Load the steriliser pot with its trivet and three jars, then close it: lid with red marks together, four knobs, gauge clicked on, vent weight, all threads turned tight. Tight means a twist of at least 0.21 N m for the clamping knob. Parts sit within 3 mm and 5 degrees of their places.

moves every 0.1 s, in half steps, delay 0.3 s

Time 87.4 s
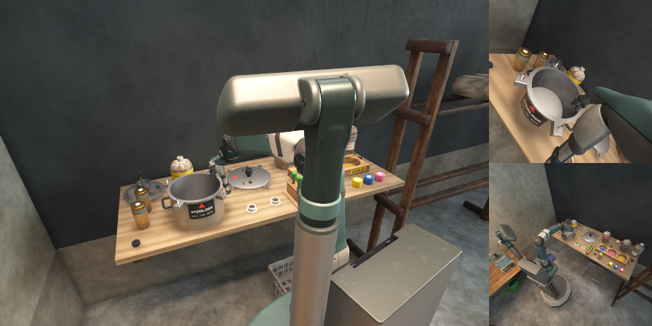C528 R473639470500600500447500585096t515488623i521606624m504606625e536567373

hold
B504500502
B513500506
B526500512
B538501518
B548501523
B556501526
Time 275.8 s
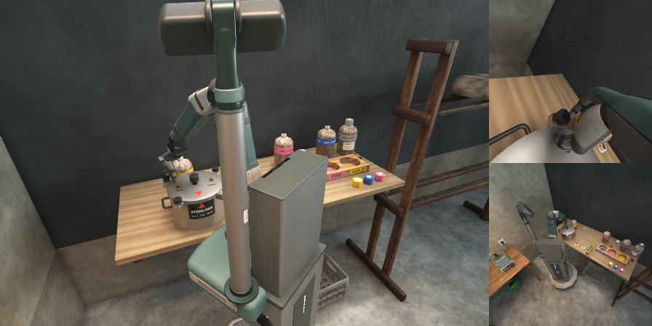C528 R417650503500600500433500574022t515522624i515574626m506543574e487547430

hold
hold
hold
R502500502
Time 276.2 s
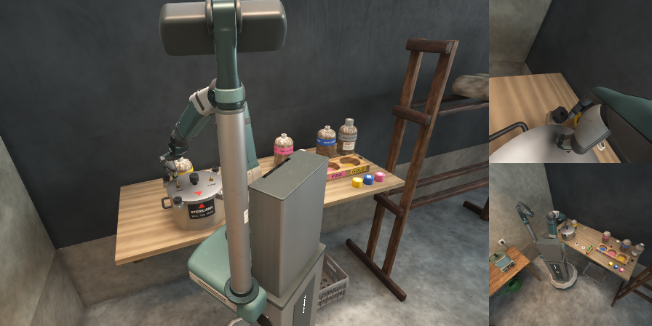C528 R417650503500600500434500575021t515522624i515573625m506543574e488547430

hold
R500500500
hold
R498500502
R484500517
R468500525500498500500
R448500495500490500500
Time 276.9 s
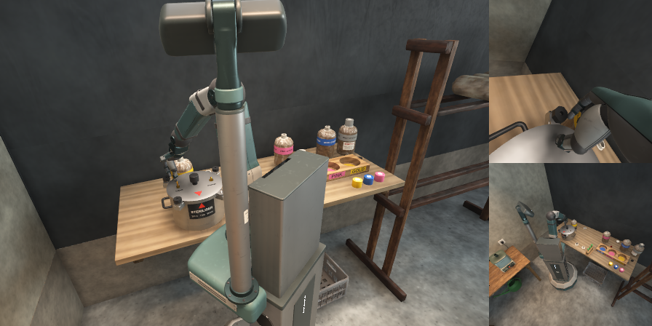C528 R417650504500600500434500575021t515522624i515573625m506543574e488547430

R444500457500484500500
R475498445500488500500
R514500461t505505500
R548500503500508502500t501502500
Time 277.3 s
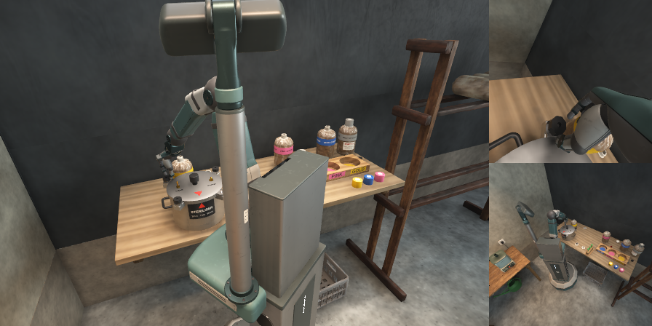C528 R411650506500600500431501573024t512519624i515573625m506543574e484548434

R556498541500518502500
R525502553498514500500
R486500541500504500500i500494499
R454500500500490500500t500499500i500498499
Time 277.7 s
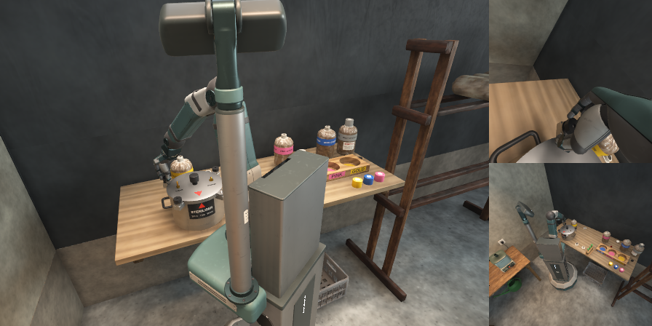C528 R412650499500600500429500571023t516522624i515576626m506543574e487547430

R446500459500482500500
R477498448t504502500
R516500461t505506500i500501501
R548500503500508500500t502502500
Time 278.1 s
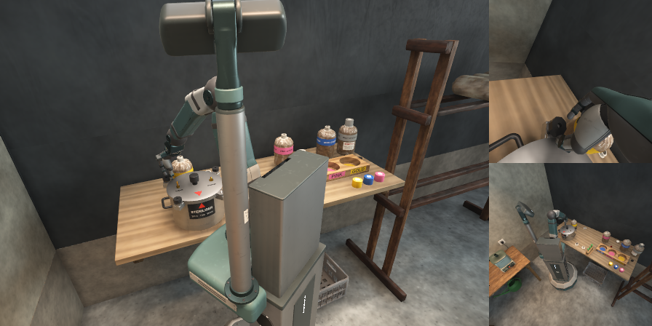C528 R411650505500600499431501573023t511519624i515572625m506543574e484548434

R556500541500516500500t500501500
R525502553500514500500i499496499
R486500541500504500500i499494499
R454500500500490498500i500498499
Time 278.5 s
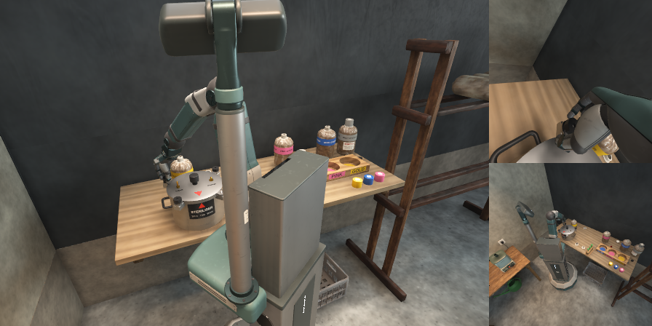C528 R412650499500600500429500571023t516522624i516576626m506543574e487547430

R446502459500482498500i500499500
R477498446
R514500461t505505500
R546500502500510502500t502502500
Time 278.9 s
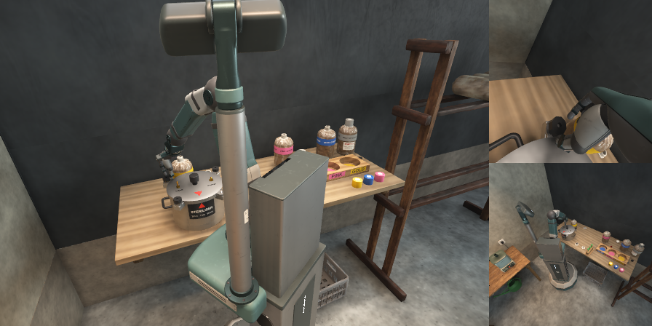C528 R411650505501600500431501573023t512519624i515572625m506543574e484548434

R556500543500518500500
R525502553t499500500
R486500539i500495499
R454500498500492500500i500499500
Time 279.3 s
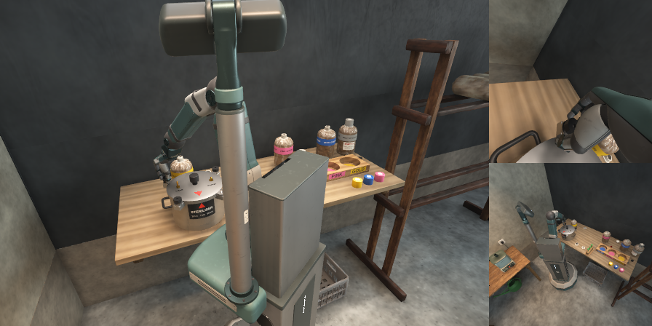C528 R412650499500600500429500571023t516522624i516576626m506543574e487547430

R446500459500484500500
R477498448500488500500t504502500
R514500461t505505500
R548500503500508502500t502502500
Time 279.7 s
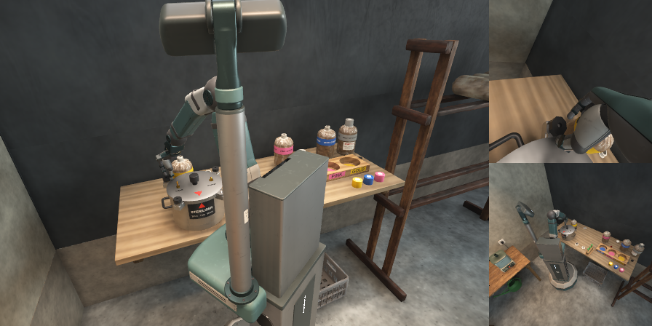C528 R411650505500600499431501573023t512519624i515572625m506543574e484548434

R556500543500518502500
R525502555500514500500
R486500541500502500500i500494499
R454500498500490498500i500498500
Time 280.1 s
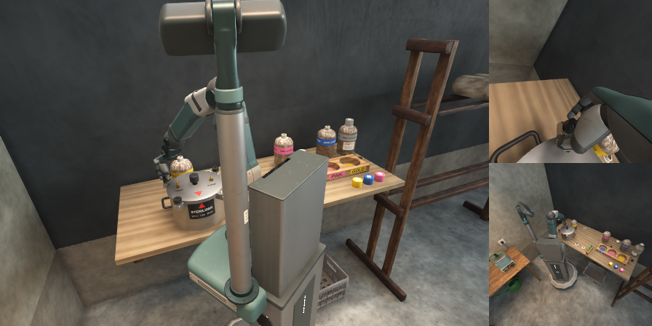C528 R412650499500600500429500571023t516521624i516576626m506543574e487547430

R446500459500484500500
R477498448500488502500t503502500
R516500461500496500500t504505500
R548500502500508500500t501502500
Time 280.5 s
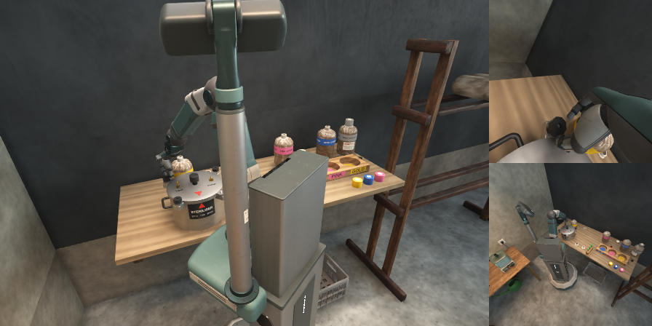C528 R411650505501600500431501572024t512519624i515572625m506543574e483548434

R556500541500518500500
R525502553498514500500i499496499
R486500541500504500500i500495499
R454500500500490500500
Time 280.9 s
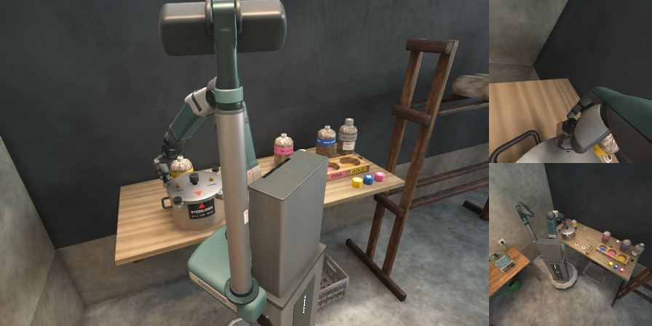C528 R412650499500600500429500571023t515521625i516576626m506543574e487547430

R446500459500484500500
R477498446500488500500i500501500
R514500461
R548500502500508500500
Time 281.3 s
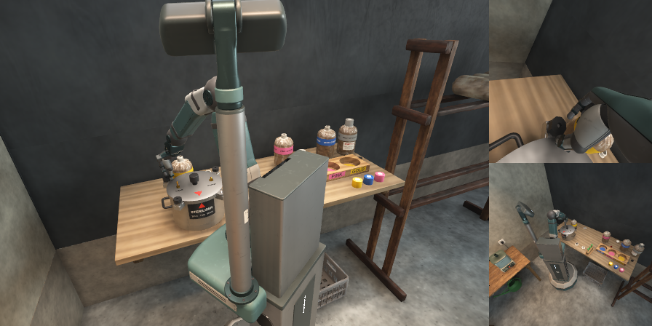C528 R411650505501600499431501573024t512519625i515572625m506543574e484548434

R556498543500518502500
R525502555500514500500i499496500
R486500541500504500500i500494500
R454500498500490500500i500498500
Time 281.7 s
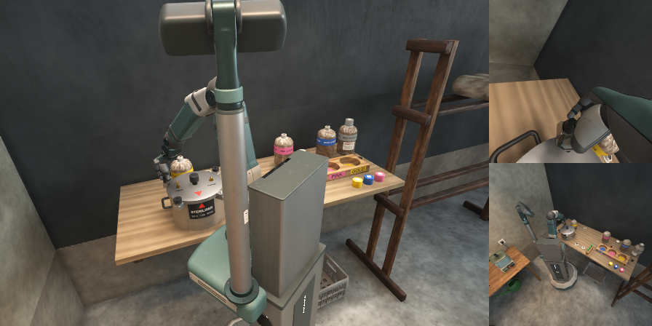C528 R412650499500600500429500571024t515521625i516576626m506543574e486547430

R446500457500482500500
R477498446
R514500461
R548500503500508500500
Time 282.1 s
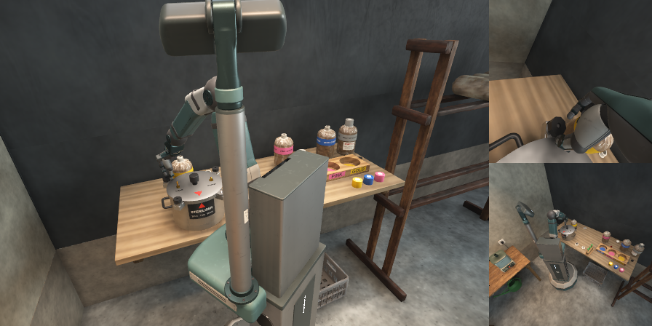C528 R411650506500600500431501573023t512519625i515572626m506543574e484548434

R556500543500516500500
R525502555500514500500
R486500541500504500500i500494499
R454500498500492500500i500498500
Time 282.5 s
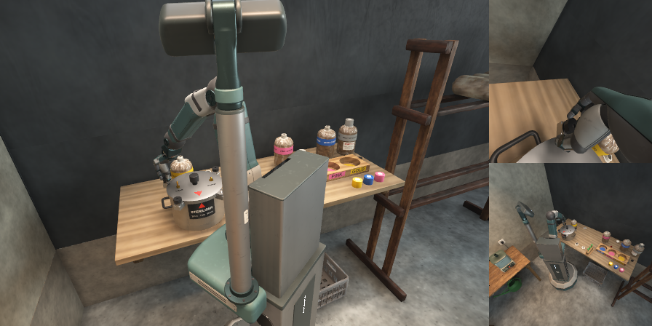C528 R412650499500600500429500571024t515521625i516576626m506543574e487547430

R446500459500484500500
R477498448500486500500i500501500
R514500461500496500500
R548500502500508500500
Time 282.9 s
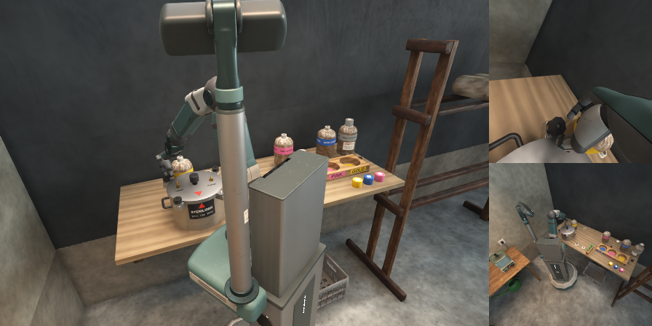C528 R411650506500600500432500573023t512519625i516572625m506543574e484548434

R555500537500516500500
R519502530i499496500
R481500506500498500500i499494500
R474498496
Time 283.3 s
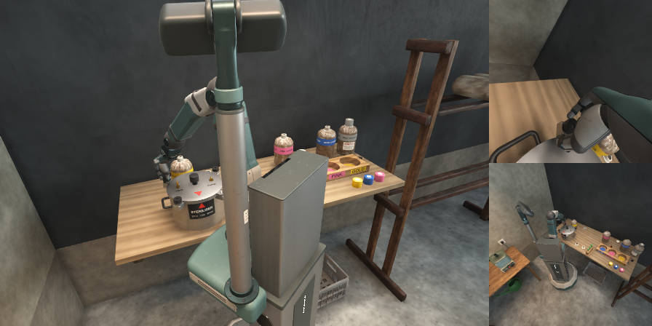C528 R412650499500600500429500571024t515521625i516576626m506543574e487547430

R488500499500498500500
Ri500500499
hold
hold
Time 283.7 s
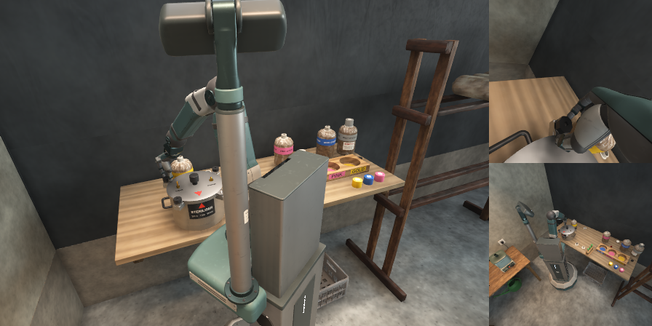C528 R412650502500600500431500572021t515522625i515572626m506543574e485548432

hold
Rt500505500i500497501
hold
Rt500505500i500496500
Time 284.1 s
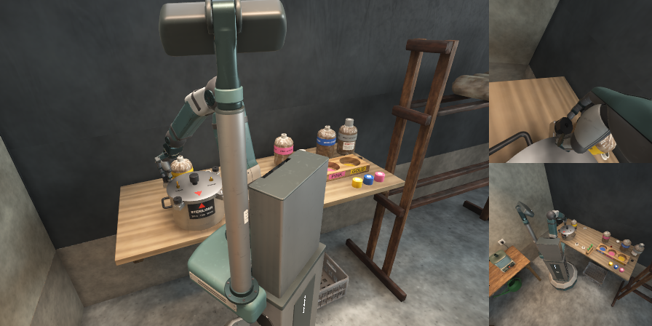C528 R412650502500600500431500572021t515522625i515572625m506543574e485548432

Rt500502500i500494500
Rt500500499i500494500
Rt500502499i500499499
Rt500508498i501495498m500500499
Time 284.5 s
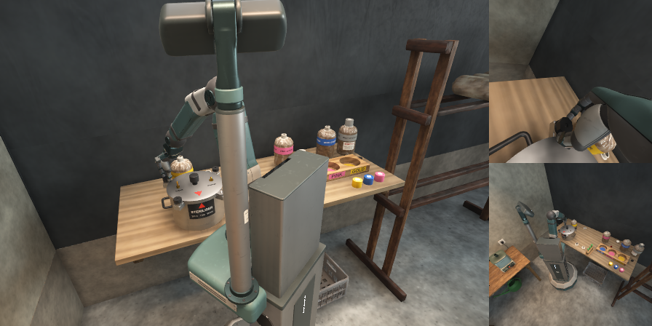C528 R412650502500600500431500572016t515526625i515569626m506543574e485548432

Rt501513497i502490497m500500497
Rt501515497i502487497
Rm500500497
Rm500500497
Rm500500497
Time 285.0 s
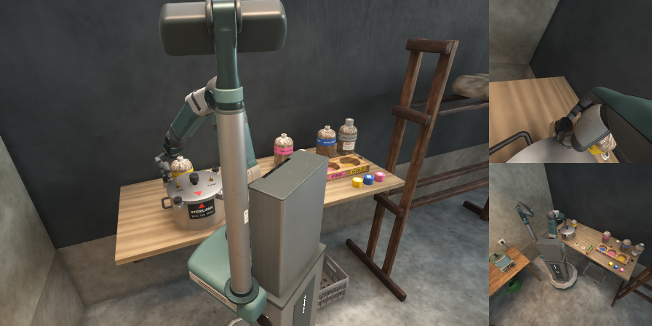C528 R412650502500600500431500572013t516527624i516567625m506543572e485548432

Rm500500497
hold
Rm500500497
hold
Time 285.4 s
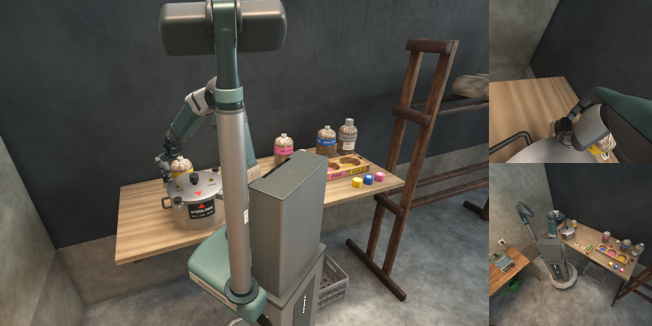C528 R412650502500600500431500572013t516527624i516567625m506544568e485548432

Rm500500497
hold
hold
Rm500501499
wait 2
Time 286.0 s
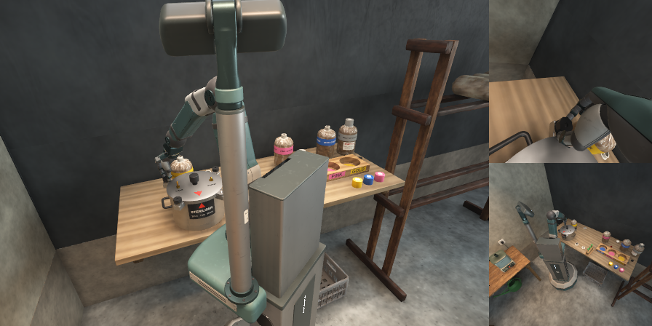C528 R412650502500600500431500572013t516527624i516567625m506544564e485548432

hold
Rt501507498i501493498m500500501
Rt500496500i500504500m500500502
Rt498495500i502505500m500499503
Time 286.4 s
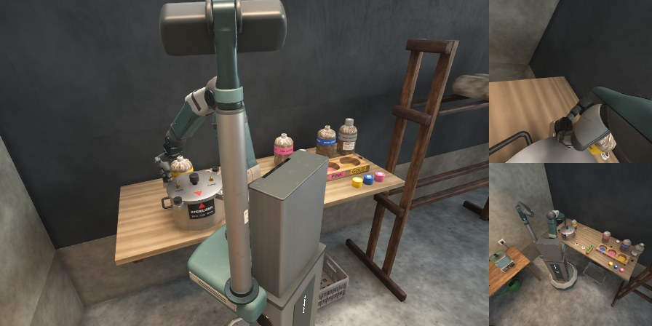C528 R412650502500600500431500572014t516527624i516567625m506544563e485548432

Rt492498500i507503500m500499503
Rt486503500i513498500
Rt484507500i515493500m500500502
Rt489509500i510492500
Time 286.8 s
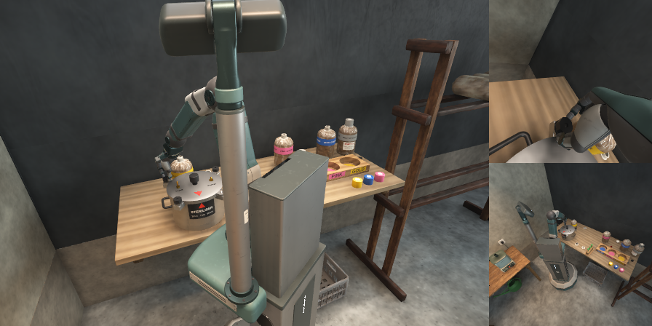C528 R412650502500600500431500572019t515524624i517571625m506544565e485548432

Rt499510500i502490499m500500502
Rt508513499i495487497
Rt511514498i492486496
Rt512508499i493490497
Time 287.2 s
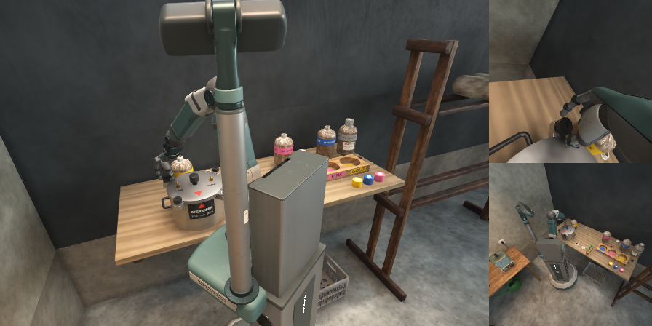C528 R412650502500600500431500572009t498530625i533564625m506544568e485548432

Rt512508499i493490497
Rt513508498i493490496m500500501
Rt513509498i492490496
Rt514510497i492490495
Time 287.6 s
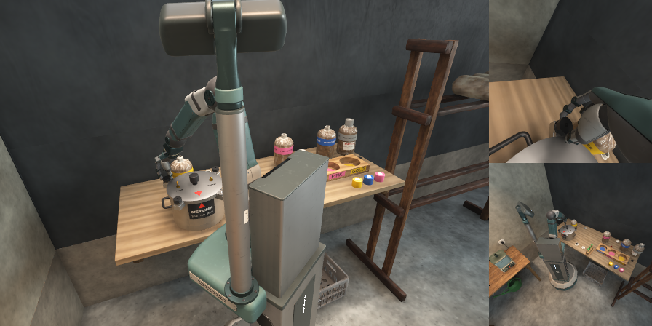C528 R412650502500600500431500572004t501534624i530561625m506543569e485548432

Rt514512497i492489496
Rt514513496i493488496
Rt513515496
Rt512516496i497486496
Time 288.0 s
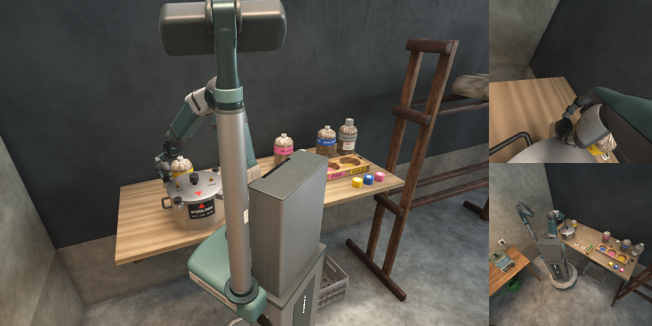C528 R411650502500600500431500572010t506529625i524564625m506543570e485548432

Rt508500500i497502500
Rt506497500i497505500
Rt504496500
Rt496497499i504503499
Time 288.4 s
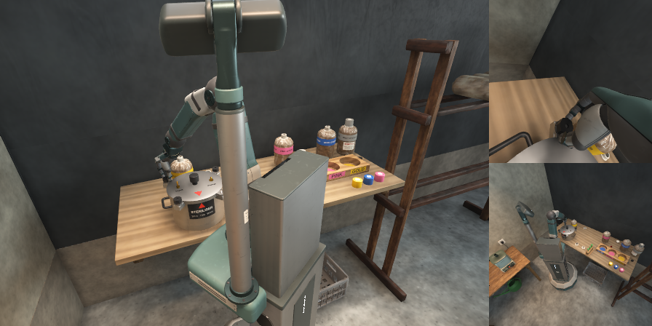C528 R411650502500600500430500572013t512527625i516566626m506543570e485548432

Rt488501500i512499500
Rt483506500i517495500
Rt485508500i515492500
Rt494510499i506491499
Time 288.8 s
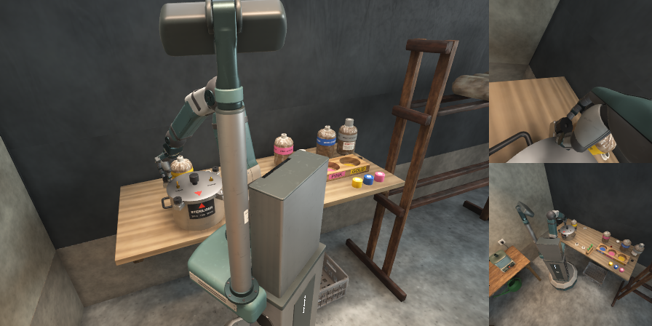C528 R412650502500600500431500572019t514523625i517571625m506543570e485548432

Rt504512499i497488498
Rt511514499i492486497
Rt512509500
Rt512508499i493490497
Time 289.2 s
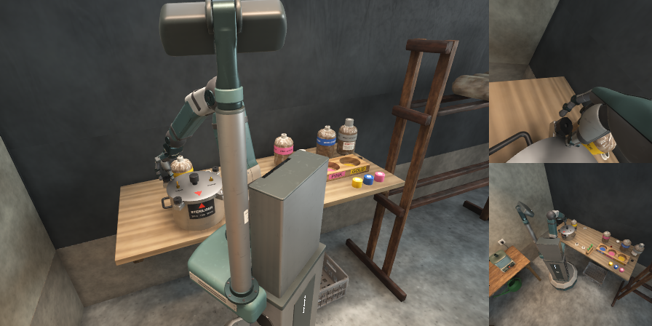C528 R412650502500600500431500572006t498532625i533562625m506543570e485548432

Ri493491496
Rt513508498i492491496
Rt514509497i492491495
Rt516509497i492490496
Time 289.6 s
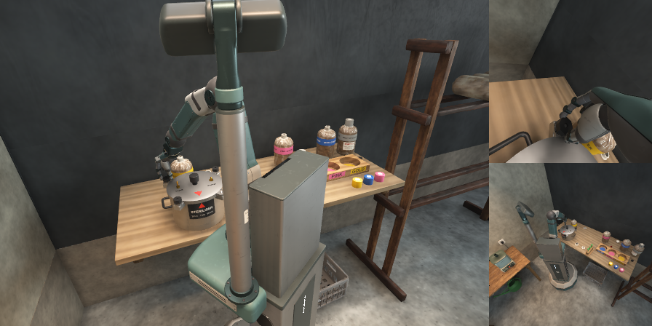C528 R412650502500600500431500572003t501534625i530560626m506543570e485548432

Rt517511497i493490496
Rt517512497i493489496
Rt518513497
Rt514498501i494503500
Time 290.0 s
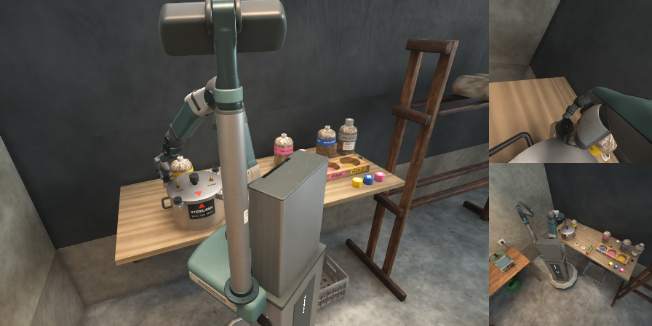C528 R411650502500600500430500572008t502531623i523563625m506543570e485548432

Rt514496501i496505500
Rt511495500i497506500
Rt503497500i502503500
Rt492500500i509500500
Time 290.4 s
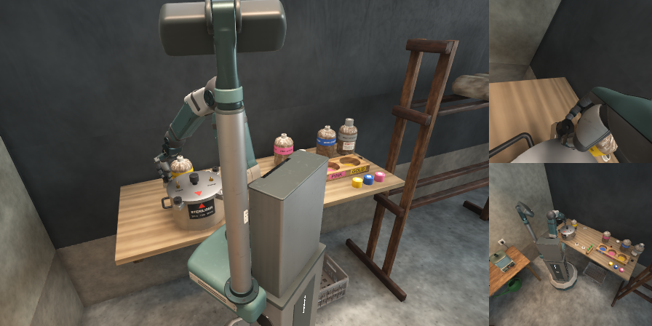C528 R411650502500600500430500571014t509526624i516567625m506543570e485548432

Rt484504500i515496500
Rt483508500i516493500
Rt490509500i510492500
Rt500511500i501490499
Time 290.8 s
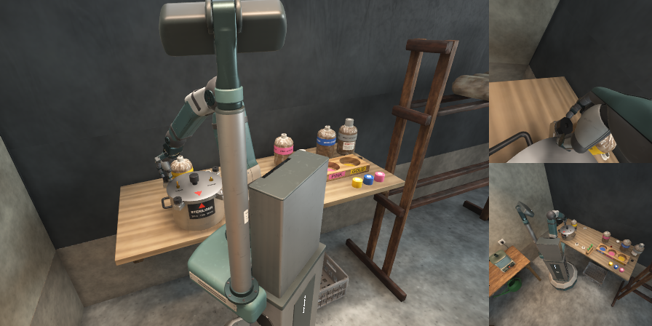C528 R412650502500600500431500572019t511523625i521571625m506543570e485548432

Rt508514499i493487497
Rt511514498i491486496
Rt513509499i493489497
Ri493489496
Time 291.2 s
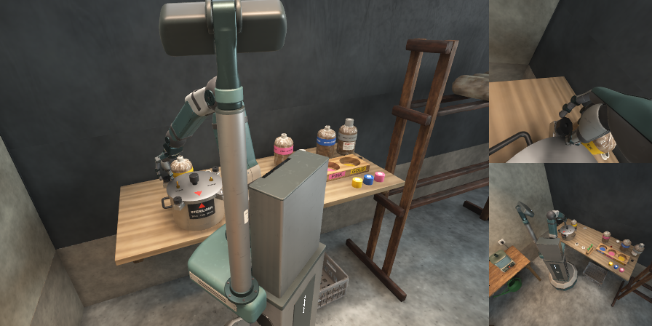C528 R412650502500600500431500572005t499533625i532561625m506543570e485548432

Rt514509499i493489496
Rt515509497i492489495
Rt516510497i492489495
Rt517511497i492489496
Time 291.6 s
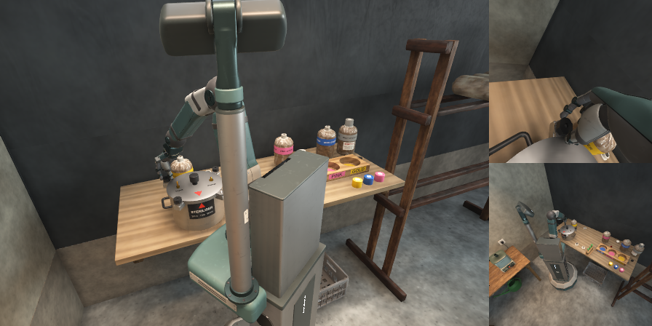C528 R411650502500600500431500572005t500533625i529562626m506543570e485548432

Rt518512497i493489496
Ri494488496
Rt517514497
Rt513510498i498491497
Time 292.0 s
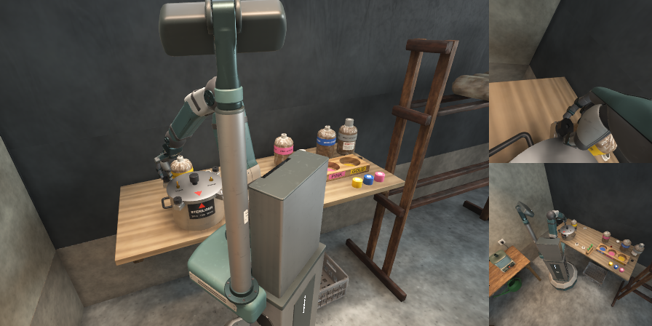C528 R411650502500600500430500572009t503530624i522564625m506543570e485548432

Rt513501500i498500499
Rt513495501i497506500
Rt511495500i498506500
Rt505497500
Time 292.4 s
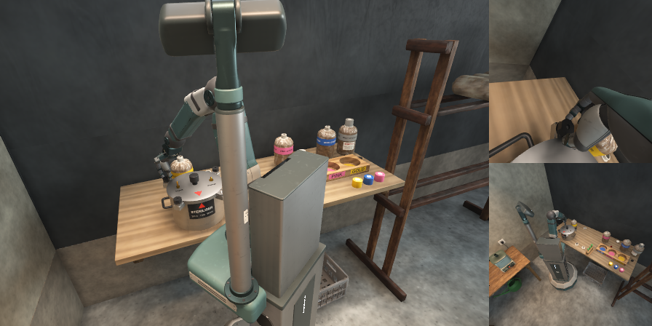C528 R411650502500600500430500571012t505528624i517565625m506543570e485548432

hold
Rt499500500i501500500
Rt500501500i500499500
Rt499500500i500499500m500500502
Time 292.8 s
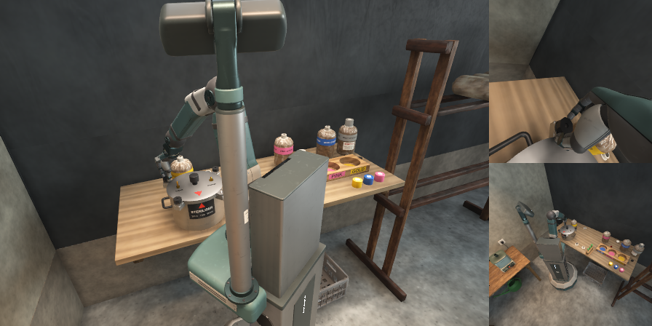C528 R412650502500600500431500572020t517522624i515572625m506543570e485548432

Rm500500505
Rm500499503
R500496500t499496500i500504500m500500502
R500490500m500501501
R500478500m500501501
R500460500
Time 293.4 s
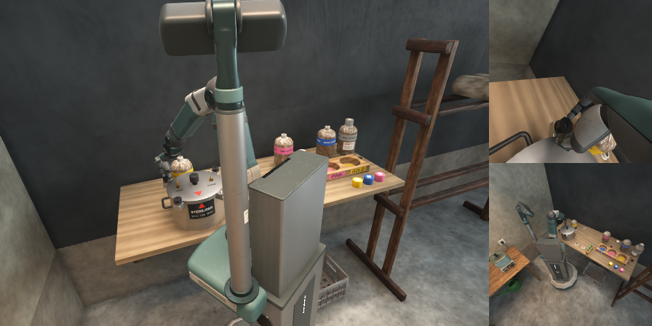C528 R412650502500600500431500572020t516523624i515571625m506543573e485548432

R504444496
R513432487
R522432480
R527442474
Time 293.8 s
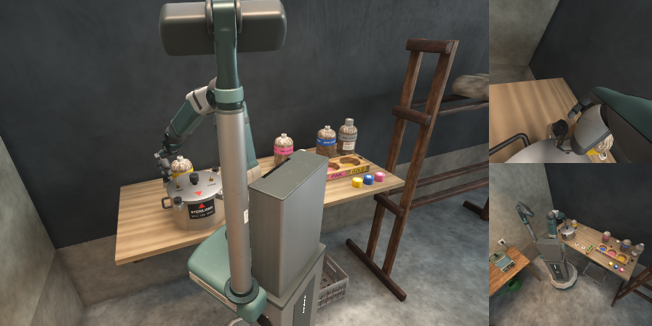C528 R412645502500600500431500572025t515519624i515575625m506544574e487547430

R527460474
R520476480
R511488487
R505496494
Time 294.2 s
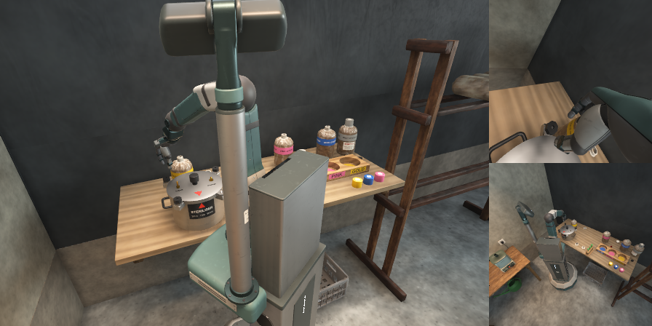C528 R416631498500600500431500572026t515519624i515575625m506544574e496546421

hold
hold
B498500498
B490500490
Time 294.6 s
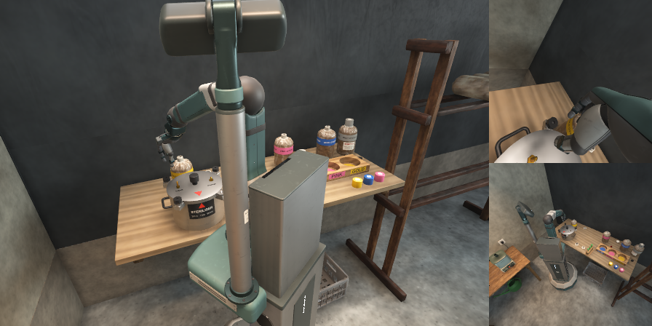C528 R419628495500600500431500572026t515519624i515575625m506544574e499546417

B478500476
R504498498 B466501462
B455502449
R502498500 B446503441
